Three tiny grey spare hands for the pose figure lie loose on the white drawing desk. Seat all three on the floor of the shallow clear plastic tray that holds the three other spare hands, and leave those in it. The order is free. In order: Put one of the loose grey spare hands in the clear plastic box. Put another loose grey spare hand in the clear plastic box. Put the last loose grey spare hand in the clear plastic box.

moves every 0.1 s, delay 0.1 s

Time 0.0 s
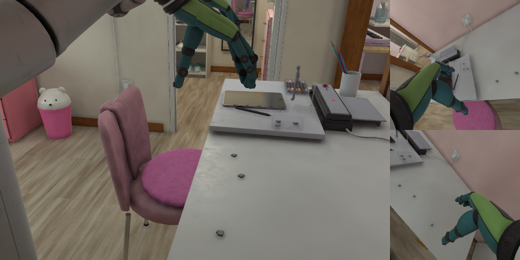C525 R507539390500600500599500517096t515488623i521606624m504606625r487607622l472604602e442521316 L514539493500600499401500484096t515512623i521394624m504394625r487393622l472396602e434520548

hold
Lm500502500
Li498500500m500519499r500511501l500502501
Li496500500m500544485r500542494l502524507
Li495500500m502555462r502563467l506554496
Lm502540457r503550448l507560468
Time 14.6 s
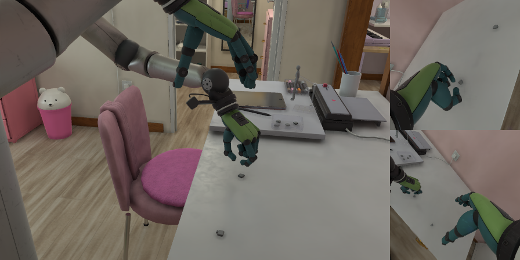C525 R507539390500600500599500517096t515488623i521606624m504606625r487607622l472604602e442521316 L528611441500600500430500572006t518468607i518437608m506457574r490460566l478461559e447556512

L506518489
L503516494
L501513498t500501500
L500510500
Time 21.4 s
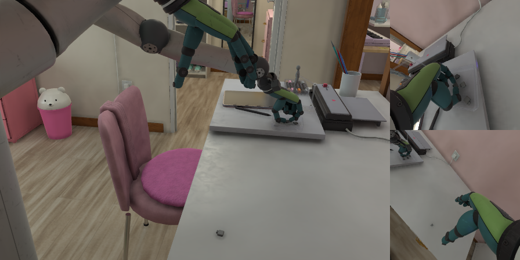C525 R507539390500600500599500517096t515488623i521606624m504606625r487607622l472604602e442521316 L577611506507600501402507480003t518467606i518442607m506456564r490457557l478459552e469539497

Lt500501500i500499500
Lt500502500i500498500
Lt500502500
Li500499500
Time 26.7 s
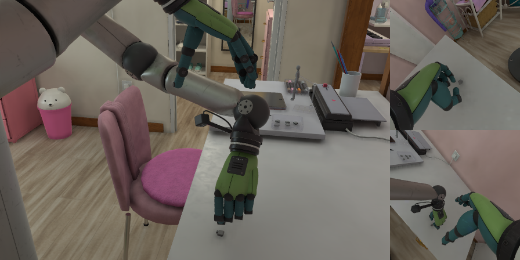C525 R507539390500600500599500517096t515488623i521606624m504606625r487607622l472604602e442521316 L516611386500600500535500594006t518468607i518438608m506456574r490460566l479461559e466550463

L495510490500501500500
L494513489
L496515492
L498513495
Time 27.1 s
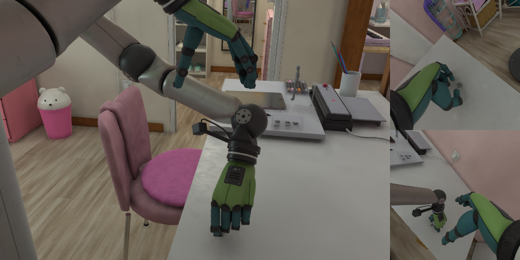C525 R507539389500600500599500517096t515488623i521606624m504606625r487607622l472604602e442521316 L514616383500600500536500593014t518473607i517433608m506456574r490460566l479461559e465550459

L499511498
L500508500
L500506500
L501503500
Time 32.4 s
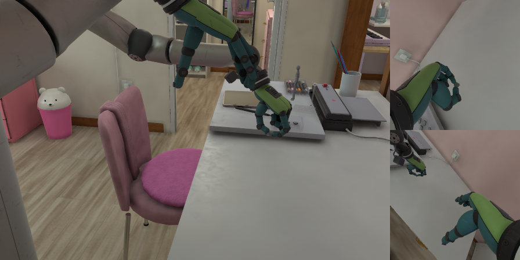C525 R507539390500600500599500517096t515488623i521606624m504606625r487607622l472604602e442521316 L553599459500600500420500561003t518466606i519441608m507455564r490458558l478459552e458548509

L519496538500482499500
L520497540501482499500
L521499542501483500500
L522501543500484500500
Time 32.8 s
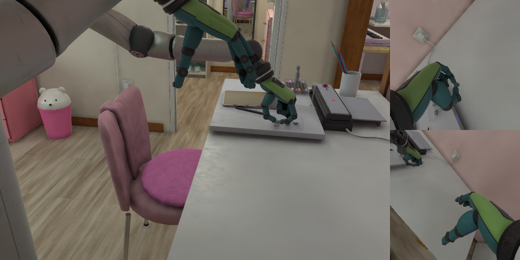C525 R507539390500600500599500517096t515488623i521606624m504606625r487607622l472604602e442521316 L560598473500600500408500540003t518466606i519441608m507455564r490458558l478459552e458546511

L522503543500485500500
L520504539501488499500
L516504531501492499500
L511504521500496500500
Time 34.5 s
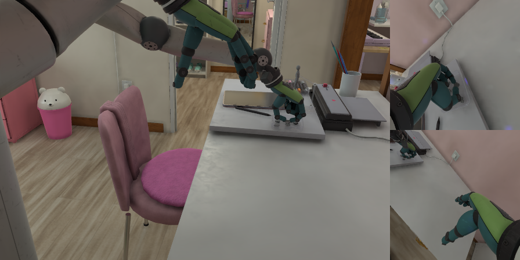C525 R507539390500600500599500517096t515488623i521606624m504606625r487607622l472604602e442521316 L575608497500600500401500515003t517467607i518442608m507455564r490458558l478459552e469538499

L500509500
L500506500
L500503500
hold
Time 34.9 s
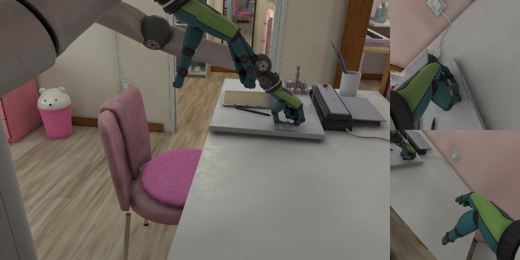C525 R507539390500600500599500517096t515488623i521606624m504606625r487607622l472604602e442521316 L575611497500600500401500515003t517467607i518442608m507455564r490458558l478459552e471537495

L500501500
hold
hold
Lt500498499i501503498
Lt500499500i500501499
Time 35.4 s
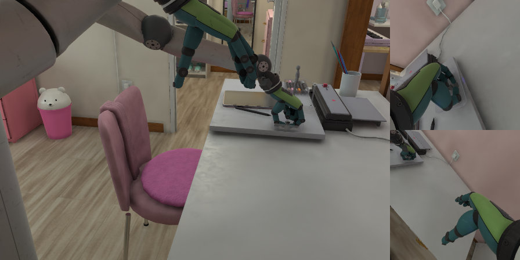C525 R507539390500600500599500517096t515488623i521606624m504606625r487607622l472604602e442521316 L575612497500600500401500515003t517467607i518442608m507455564r490458558l478459552e472536495

Lt500501500i500499500
Lt500502500
Lt500502500i500498500
Lt500502500
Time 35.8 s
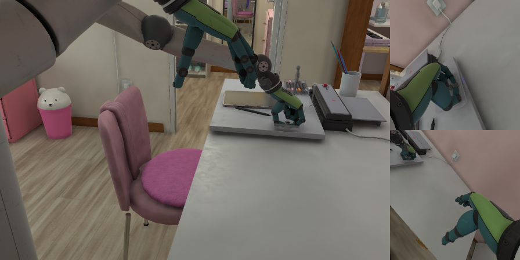C525 R507539390500600500599500517096t515488623i521606624m504606625r487607622l472604602e442521316 L575612497500600500401500515005t517468607i518441608m507455564r490458558l478459552e472536495

hold
hold
hold
hold
L500494500
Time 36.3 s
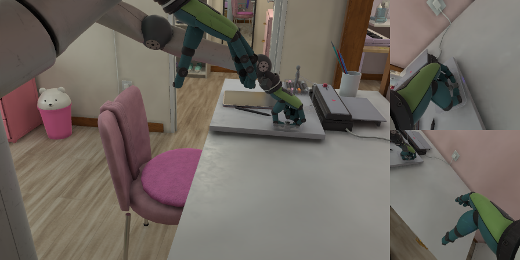C525 R507539390500600500599500517096t515488623i521606624m504606625r487607622l472604602e442521316 L575612497500600500401500515007t517470607i518439608m507455564r490458558l478459552e472536495

L500488500
L500482501t500499500i499498500m500501504r500500502l500502502
L500476502m500501507r500500504l500502503
L496471509i500499500m500501507r500501503l500501502
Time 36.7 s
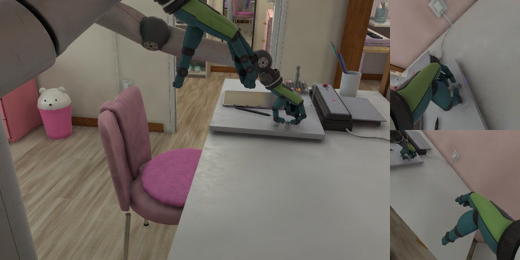C525 R507539390500600500599500517096t515488623i521606624m504606625r487607622l472604602e442521316 L575607497500600500401500515007t517470607i518439608m507456565r490458558l478459553e469538499

L492470516t500499500m500500505r500500502l501500502e489497529
L492475520r500500502
L492484518m500500502l500500502
L495492511r500500502l500500502
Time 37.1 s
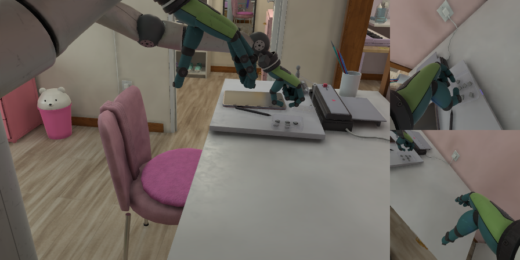C525 R507539390500600501599500517096t515488623i521606624m504606625r487607622l472604602e442521316 L572595503500600501401500515006t517468607i518438608m507456573r490458562l479460556e465537510

L498497505r500500502
Lr500500502l501500502
hold
Lr500501501
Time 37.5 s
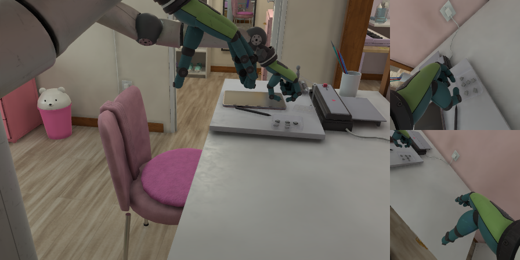C525 R507539390500600500599500517096t515488623i521606624m504606625r487607622l472604602e442521316 L571593506500600500401500515006t517468607i518438608m507457574r490458565l479461559e463537513

hold
Lr500501501
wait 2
L493493499t500506500i499495500
L484485497t499511500i499489500
L475478496t497514500i498486499
L471474494t498510500
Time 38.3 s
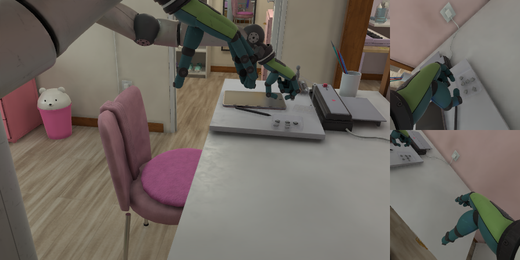C525 R507539390500600500599500517096t515488623i521606624m504606625r487607622l472604602e442521316 L568590505500600500401500515014t517473607i517433608m507457574r490460566l479460559e460538517

L471474494
L474477495t501502500
L479482496
L485487497
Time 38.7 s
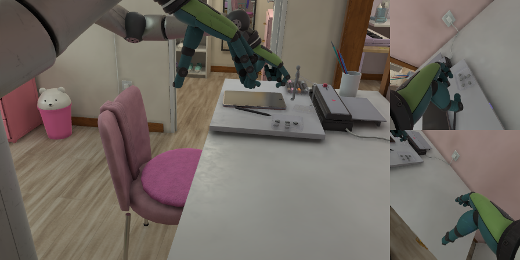C525 R507539390500600501599500517096t515488623i521606624m504606625r487607622l472604602e442521316 L556579503501600501401501515029t516483607i516423607m507457574r490460566l479460559e450537529

L492492498
hold
hold
L500500500
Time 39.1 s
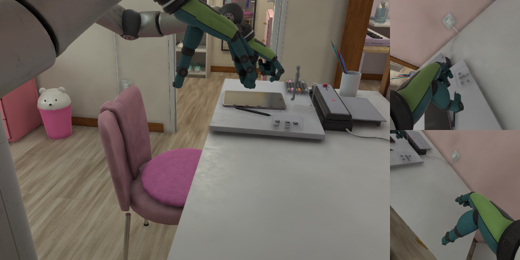C525 R507539390500600501599500517096t515488623i521606624m504606625r487607622l472604602e442521316 L552575502500600500401500515029t516483607i516423607m507457574r490460566l479460559e447536532

hold
hold
hold
hold
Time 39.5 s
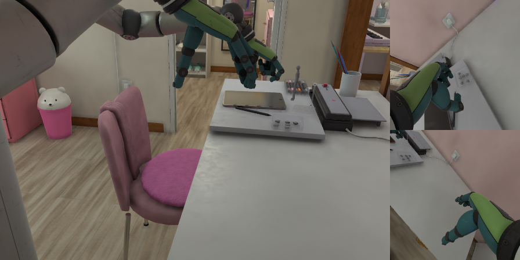C525 R507539390500600500599500517096t515488623i521606624m504606625r487607622l472604602e442521316 L552575502500600500401500515029t516483607i516423607m507457574r490460566l479460559e447536532

hold
hold
hold
hold
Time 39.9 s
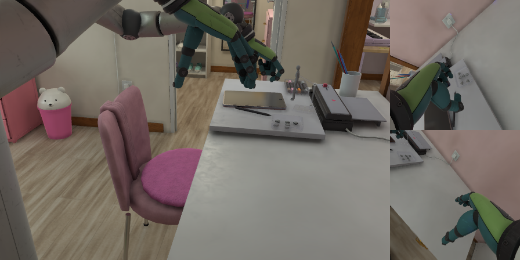C525 R507539390500600500599500517096t515488623i521606624m504606625r487607622l472604602e442521316 L552575502500600500401500515029t516483607i516423607m507457574r490460566l479460559e447536532

done
